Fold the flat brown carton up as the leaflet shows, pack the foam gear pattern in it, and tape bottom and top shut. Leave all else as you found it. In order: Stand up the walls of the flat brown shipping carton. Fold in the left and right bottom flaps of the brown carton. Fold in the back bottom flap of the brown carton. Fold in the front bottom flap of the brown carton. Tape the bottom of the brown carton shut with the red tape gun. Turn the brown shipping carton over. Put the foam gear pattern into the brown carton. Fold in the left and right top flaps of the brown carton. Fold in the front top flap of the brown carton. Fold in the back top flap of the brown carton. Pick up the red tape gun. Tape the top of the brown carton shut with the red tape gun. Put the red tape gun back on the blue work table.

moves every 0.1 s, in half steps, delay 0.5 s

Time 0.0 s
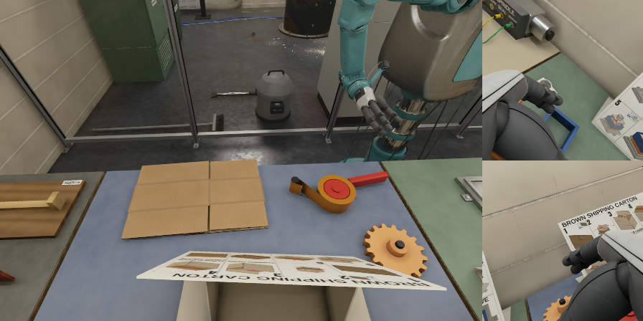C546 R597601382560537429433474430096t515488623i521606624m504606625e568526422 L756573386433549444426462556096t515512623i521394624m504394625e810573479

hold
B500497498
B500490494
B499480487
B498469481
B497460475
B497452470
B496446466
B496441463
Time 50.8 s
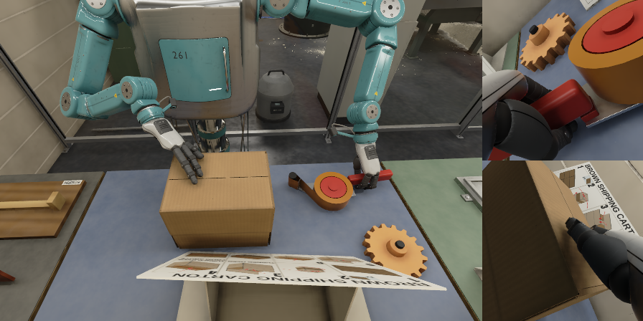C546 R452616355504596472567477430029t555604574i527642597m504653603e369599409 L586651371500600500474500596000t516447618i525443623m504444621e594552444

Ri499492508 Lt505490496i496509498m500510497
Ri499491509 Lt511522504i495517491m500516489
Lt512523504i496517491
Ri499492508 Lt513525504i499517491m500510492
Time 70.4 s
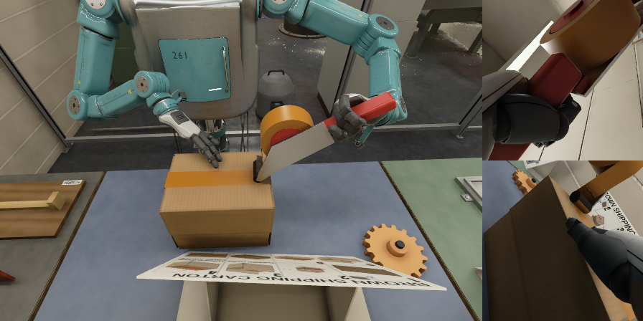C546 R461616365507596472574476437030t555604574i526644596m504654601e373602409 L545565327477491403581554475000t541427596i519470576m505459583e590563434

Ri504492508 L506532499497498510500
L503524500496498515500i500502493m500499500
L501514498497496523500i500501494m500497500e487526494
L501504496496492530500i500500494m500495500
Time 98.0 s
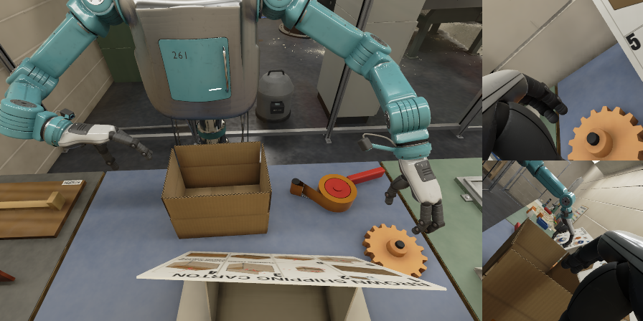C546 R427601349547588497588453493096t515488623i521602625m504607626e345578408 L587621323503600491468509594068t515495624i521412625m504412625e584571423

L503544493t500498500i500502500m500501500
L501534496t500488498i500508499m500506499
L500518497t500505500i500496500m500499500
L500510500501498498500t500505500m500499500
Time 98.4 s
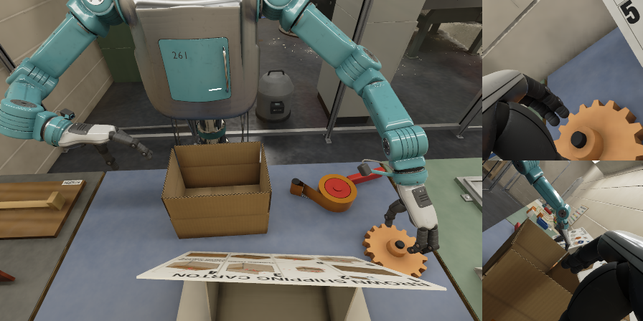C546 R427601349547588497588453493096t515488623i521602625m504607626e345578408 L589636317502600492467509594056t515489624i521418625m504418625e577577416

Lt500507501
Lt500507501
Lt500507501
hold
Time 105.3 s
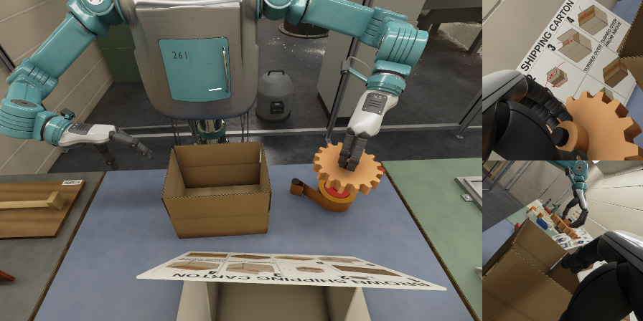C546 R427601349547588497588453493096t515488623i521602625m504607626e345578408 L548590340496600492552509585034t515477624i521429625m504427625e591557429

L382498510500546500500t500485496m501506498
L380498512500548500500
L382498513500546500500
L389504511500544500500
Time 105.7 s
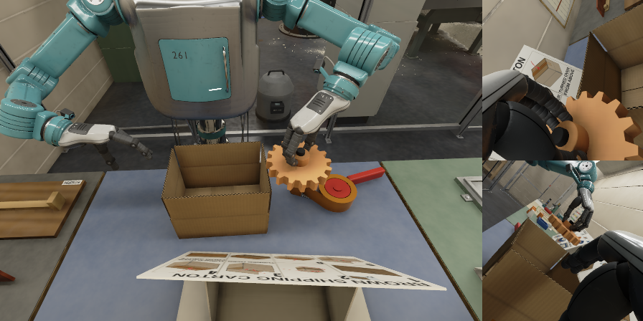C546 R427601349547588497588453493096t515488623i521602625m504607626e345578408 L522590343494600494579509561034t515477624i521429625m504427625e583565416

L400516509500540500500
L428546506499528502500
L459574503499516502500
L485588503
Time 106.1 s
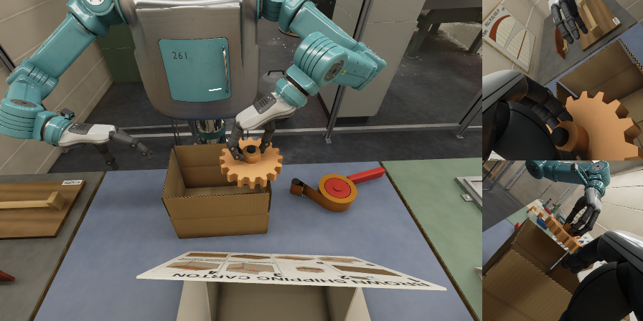C546 R427601349547588497588453493096t515488623i521602625m504607626e345578408 L500590345492600497594508534034t515477624i521429625m504427625e569570399

L497590500
L502588501500500500500
L500584500
L500582500
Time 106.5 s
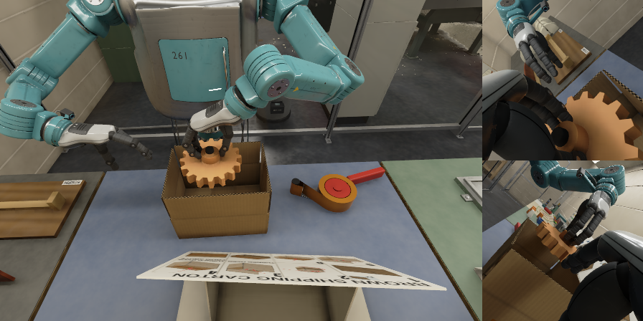C546 R427601349547588497588453493096t515488623i521602625m504607626e345578408 L476594347492600500600508502034t514478624i521429625m504427625e553573389

L500580500
L500572500
L500562500
L502550501
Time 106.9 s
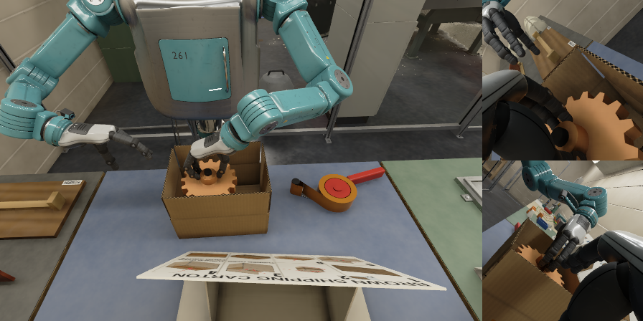C546 R427601349547588497588453493096t515488623i521602625m504607626e345578408 L474611348492600500600508499034t514478624i521429625m504427625e551581393

L500540500
L500532500
L500524500
L500514500
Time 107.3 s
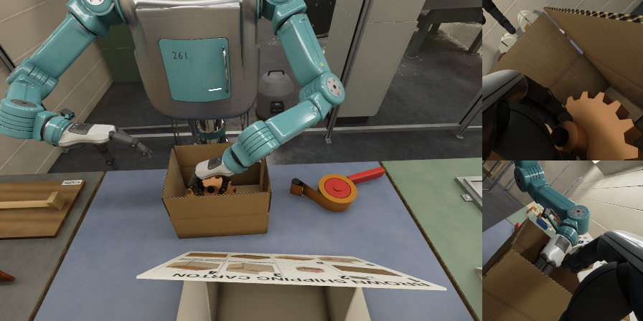C546 R427601349547588497588453493096t515488623i521602625m504607626e345578408 L473631348491600500600509499034t514478624i521429625m504427625e549587397

hold
hold
Lt501489498i499507499m500504499
Lt500496500i500502500m500501500
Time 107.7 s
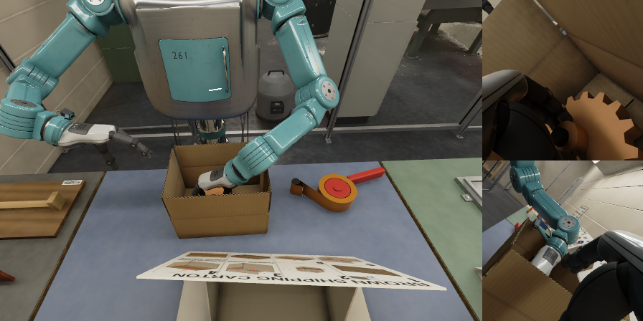C546 R427601349547588497588453493096t515488623i521602625m504607626e345578408 L474640348492600500600508499034t514478624i521429625m504427625e547590399

Lt500501500i500499500m500499500
Lt500501500i500499500m500499500
Lt500502500i500498500m500498500
Lt500502500i500498500m500498500
Lt500506500i500493500m500494500
Lt500511500i500490500m500492500
Lt501512500
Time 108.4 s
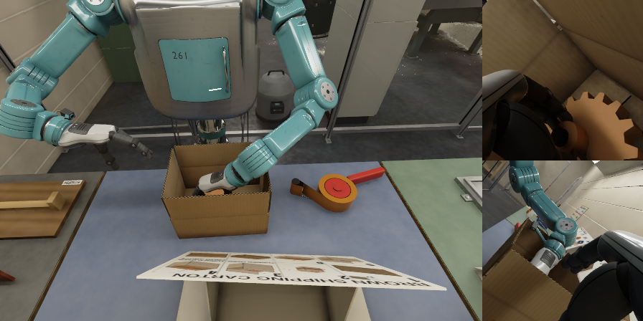C546 R427601349547588497588453493096t515488623i521602625m504607626e345578408 L474642348492600500600508499037t514479624i521428626m504426625e546591399

Lt501511500
Lt501508500
hold
Lt501503500
Lt500501500
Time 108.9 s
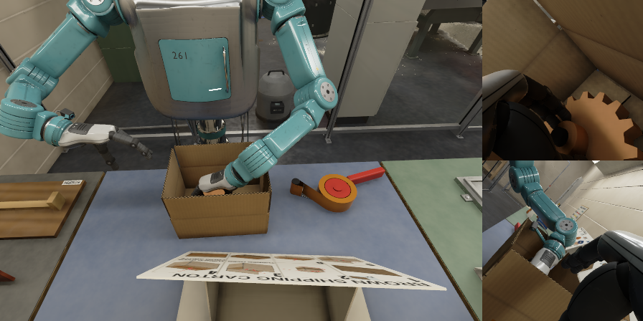C546 R427601349547588497588453493096t515488623i521602625m504607626e345578408 L474642348492600500600508499048t514484624i521421626m504420625e546591399

L500500500t500499500
L500498500
L500492500t500498500
L500476500t500497500
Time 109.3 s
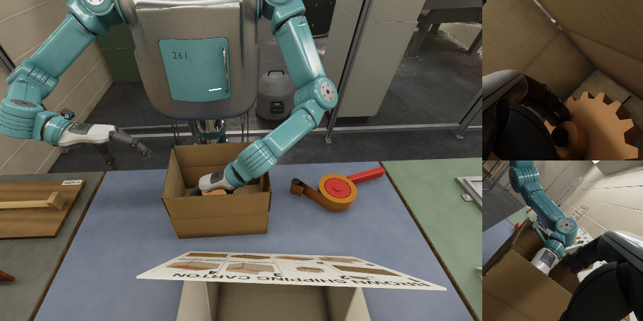C546 R427601349547588497588453493096t515488623i521602625m504607626e345578408 L474642348492600500600508499062t515494624i521417626m504417625e546591399

L500460500t500497500
L500440500t500497500
L500424500e518470484
L500410500
L500400500
L500396500
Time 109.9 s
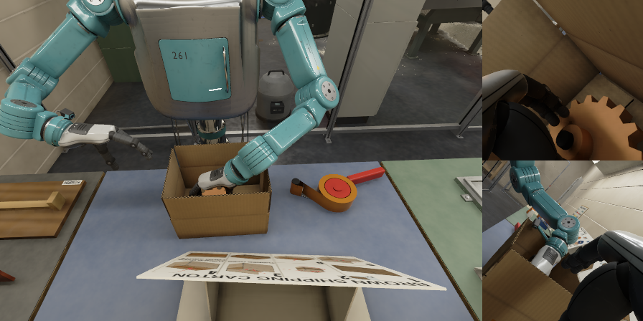C546 R427601349547588497588453493096t515488623i521602625m504607626e345578408 L474638348492600500600508499060t515492624i521417626m504417625e547590398

L500398500
L500410500
L500426500
L500458500
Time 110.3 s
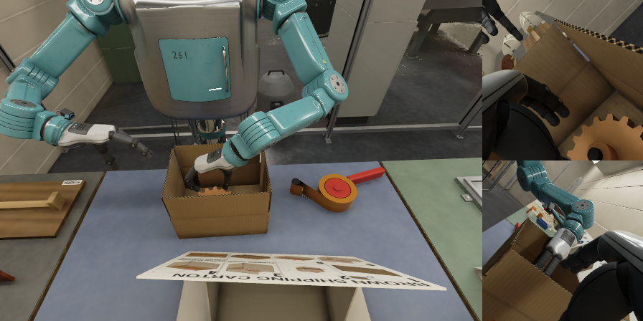C546 R427601349547588497588453493096t515488623i521602625m504607626e345578408 L474621348492600499600508499058t516490624i521417626m504417625e550584395

hold
hold
hold
hold
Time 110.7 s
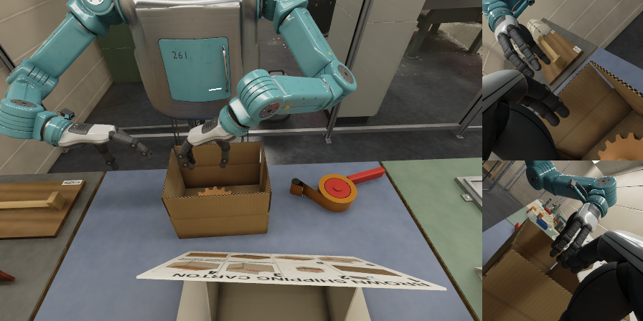C546 R427601349547588497588453493096t515488623i521602625m504607626e345578408 L474602348492600499600508499058t516490624i521417626m504417625e552577390

hold
R509502502 L528498510500496503500t500498500i500502500m500502500
R519506502 L559494522499494507500t500492500i500507500m500508500
R527508504500500503500 L585492532500492510500t500488500i500511500m500512500
R530508504 L595492535500490510500t499488500i500512500m500512500
R529508503500500503500 L598492538500490510500t500490500i500513500m500512500
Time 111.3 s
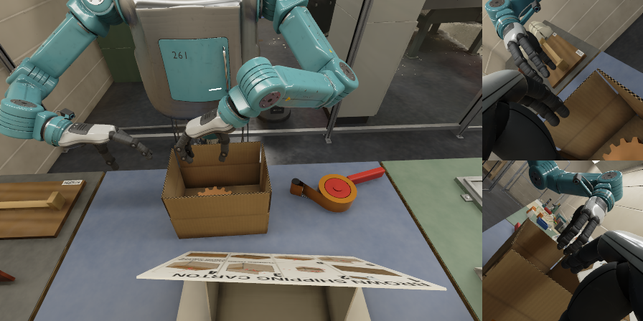C546 R427601349547588497588453493096t515488623i521602625m504607626e345578408 L474597348492600500600508499058t516490624i521417626m504417625e552574389

R529508503499498504500 L598492538500490510500t500491500i500514500m500512500
R530508504 L599494536501490511500t500490500i500507500m500508500
R529510505500500503500 L599498533500492513500t500491500i500507500m500506500e569464594
R529510503500500503500 L597512526499494520500t500497499i500506498m500502499e557464592
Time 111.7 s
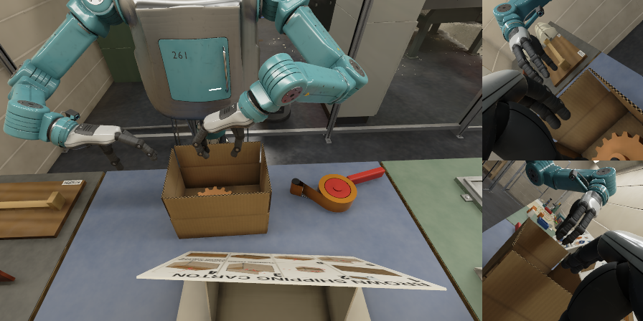C546 R430602350546589497588454493096t515488623i521602625m504607626e346579407 L484596352487599499599513503045t516483624i521423626m504424625e562575397

R529510503 L590532519498496524500t501486495i499513495m500507497
R530510504500500503500 L574558510498498524500t500499500i500501500m500501500
R527510504 L555576505497500523500t501491498i499504499m500503499
R526508503500500503500 L536580503498500519500t501486495i499508497m501504499
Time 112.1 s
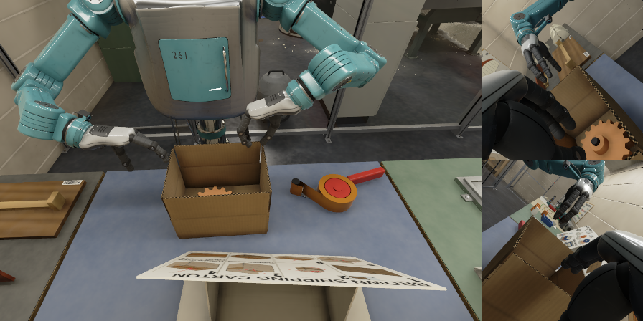C546 R437604351544590497590456494096t515488623i521602625m504607626e349581405 L505594360479598497597521511018t515471624i521438626m504438626e579572415

R522506502 L522570502497500513500t499503502i500496501m500499501
L510542500
R503500500 L503516500
R500500500 Lt500503501
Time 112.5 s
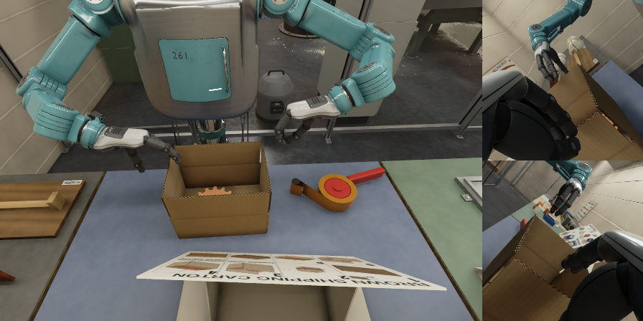C546 R443606351542591497591458494096t515488623i521602625m504607626e353582402 L524600364464593495592537514000t516461622i521448623m504443624e588567433

hold
L500498500502500501500
hold
L500500500500500500500
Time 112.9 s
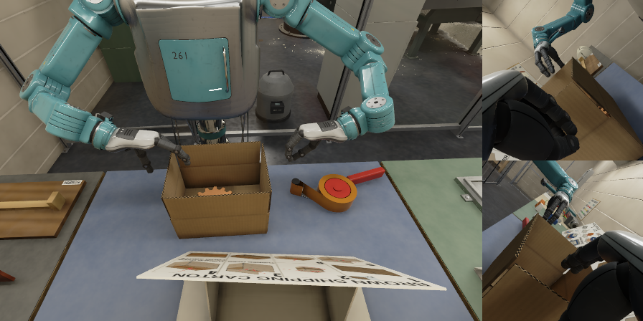C546 R447608352541591498591459494096t515488623i521602625m504607626e355584401 L529614364453588493587547513003t515462624i521444625m504443625e586575436

R504500501 L493500499499500502500
R523498503499500494500 L467500497497502513500
R543496507499500492500 L440500495497502523500
R553496507499502492500 L428500494497502523500
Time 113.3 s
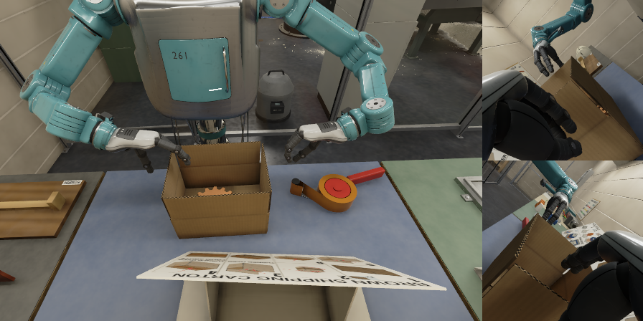C546 R447608352541591497591459494096t515488623i521602625m504607626e355584401 L529614365453588493587547513007t515464625i521442625m504442625e585575436

R557496505499502492500e530510485 L428500494498500519500e475532490
R557502505 L435504494
R556510504499500502500 L444508496
R556522504499498507500t500503501 L451520497
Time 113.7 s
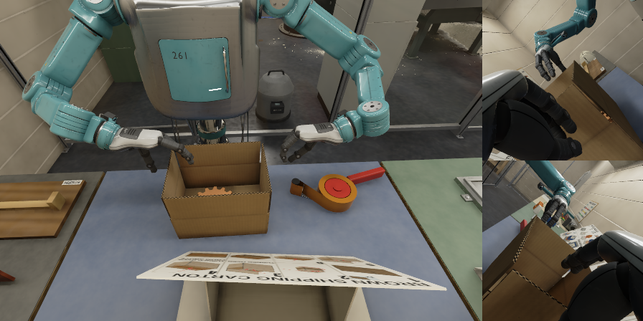C546 R451607352543590497590457494096t515488623i521602625m504607626e356584400 L524614364448585492584553512007t515464625i521442625m504442625e584577436

R556532504501498511500 L458532497m500497501
R550544504502496522500t501508503 L473538499
R545552505502496532500t501509504 L484538500i501497501m500499500
R537558504501496540500t501510504 L494530501
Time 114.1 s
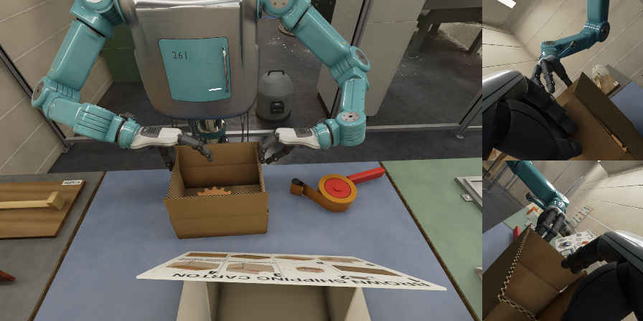C546 R463607353546588496588453493096t515484622i521602625m504607626e363587398 L509614363439579492578562511006t515464625i521443625m504444625e579584433

R532558502502496542500t501511504 L503518500t500503500m500501499
R520550501503496538500 L515496494t500505501m500501500
R513542500501498531500t501509503i501504499 L524470483500496500500t500506501i499501500
R507530501501500518500i501505499 L529440464500490497500t500502500
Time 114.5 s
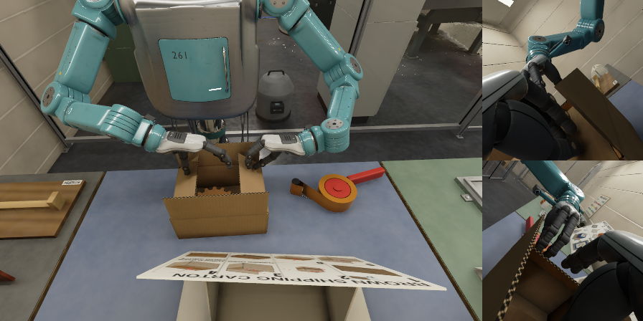C546 R473614354534594498594466495096t515482621i521602625m504607626e373587392 L502620362439579491578562511006t515463624i521442625m504441626e574589431

Rt501507502 L525422446501484496500
Ri500501500 L511418429502480494500t500499500e514464460
R499508502t501504501 L497424418499478494500e504468450
L488440413489474494500
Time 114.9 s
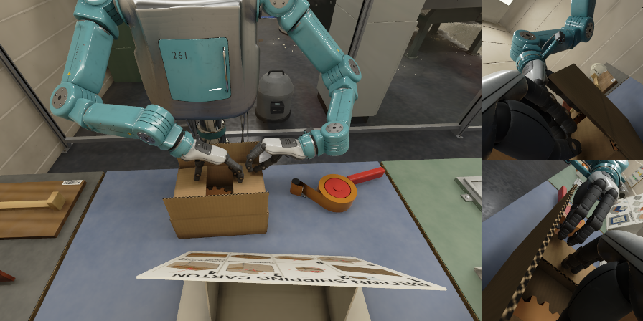C546 R478625355506600500600494498096t515487623i521602625m504607625e386584384 L503621361439579491578562511008t515464624i522441626m504442625e573590431

Rt500502500m499501499 L479458414480472497500
L470478419467470499500
Rt500501501 L466500424459468500500
L468522438456474501500
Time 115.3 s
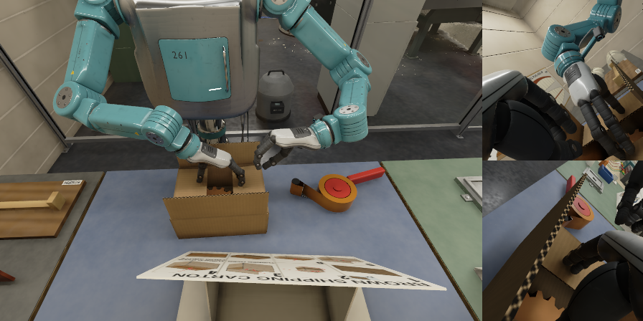C546 R478627355500600500600500498096t515491624i521606624m504606626e390583383 L507607351443581486578559520009t515466624i521442625m504442625e577583426

Rt501501500m500502500 L473534457459482500500
Rt501500500m500502501 L482538488470488499500
L489534514483494499500
Rt501500500 L494524533490498500500
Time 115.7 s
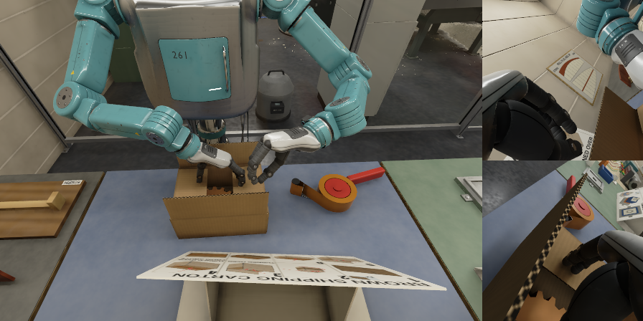C546 R478627355500600500600500498096t515490624i521606624m504606625e390583383 L503597332450579464575560527008t515465624i521442625m504442625e574583418

L496516543
Rt501500499 L497518549e520500539
L494522552t503503501
Rm500503500 L495530555
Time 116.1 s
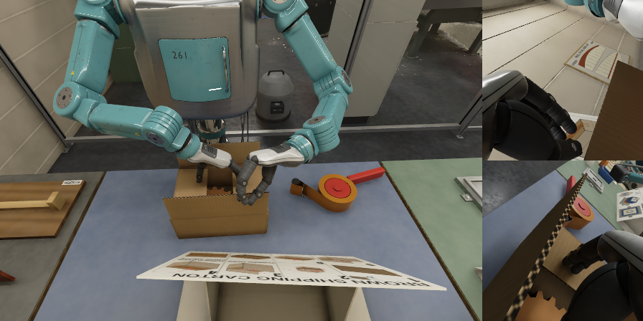C546 R478627355501600500600499498096t515490623i521606624m504606625e390583383 L497603322457564436572567519008t515465624i521442625m504442625e564593419

Rt501503501 L496536553t505504501
R499504502t501505502 L495542547503502500500t506505501
R497498503m500502499 L496544543504502501500
R495480506500500497500 L497546536508506499500t505505501
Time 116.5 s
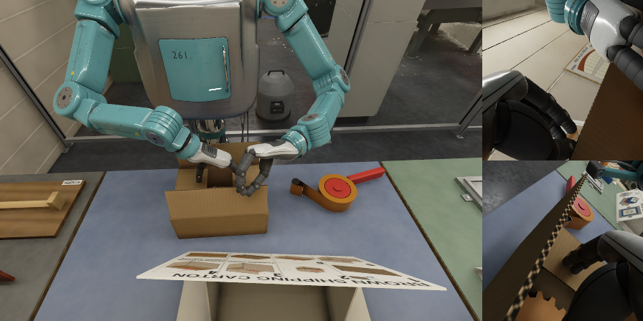C546 R478627355501600500600499498096t515489623i521606624m504606626e390583383 L497605331458562434572568517005t512462623i521442625m504442625e566595427

R488456508499502494500t502503500 L497544526515510497500t505504501
R478430511500506484500t501499500m500499500 L497540513522514498500
R469408513499510476500t499495499m500498500 L498534506527518496500
R459400516498512468500 L497526503531522494500i501500500
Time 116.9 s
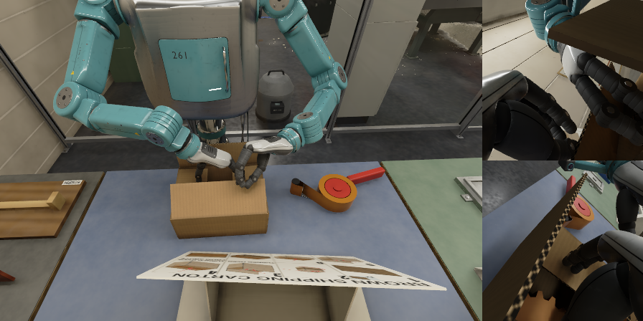C546 R478627355500600500600500498096t515490623i521606624m504607626e390583383 L496612341458562434572567517007t514464624i521442625m504442625e567597437

R450412521499510463500 L498508493533524494500
R445434530498508465500 L499484482536530490500t503505502
R444458537498506470500 L498460470536534490500
R449476538499506476500 L498450452532528492500
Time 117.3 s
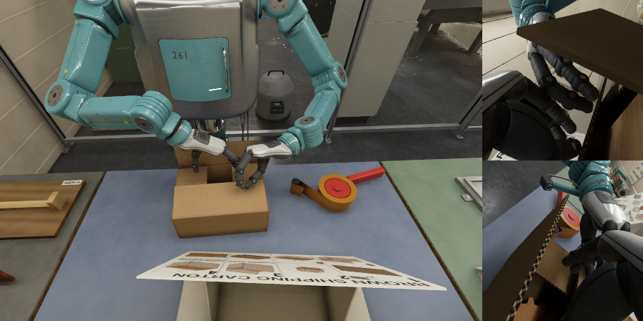C546 R476615357509600499600491495096t516492623i521605624m505606625e384582383 L496620345454570446574564520007t515464624i521442626m504442625e567597438

R456488536499504482500 L493458435522520495500t499504501
R464496532499504489500 L483490422511510496500
R471502530499502494500 L474524420504504498500t498500500
R472504529501502496500 L468554438t497497499
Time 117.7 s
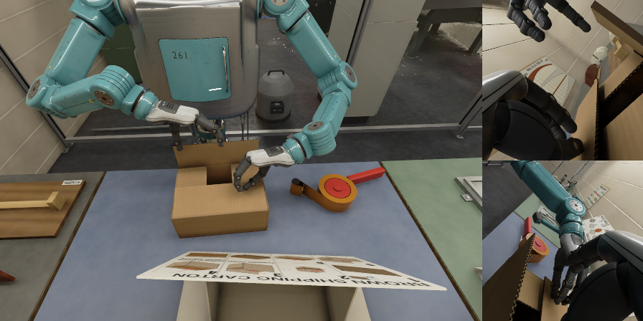C546 R467599362530595496595470489096t515488623i521605624m504606625e367582390 L495620344450581469580557519008t517464624i521442626m504442625e569592425

R473504527501502496500 L467568458
R476504527500502497500 L473566479t499497499
R481504521500502497500 L481552495
R491502511 L492530501
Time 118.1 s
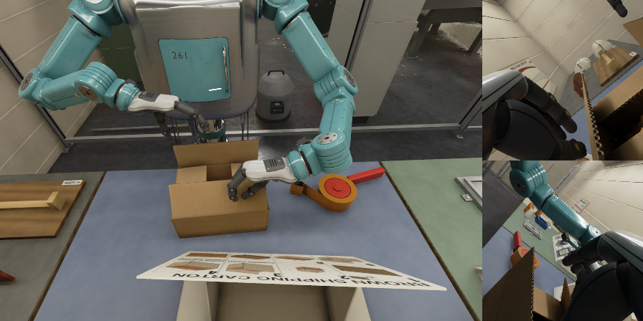C546 R458596369543590493589456486096t515488623i521605624m504606625e353583402 L493613332450586491585550515012t518468626i521442626m504442625e560585404

hold
hold
hold
hold
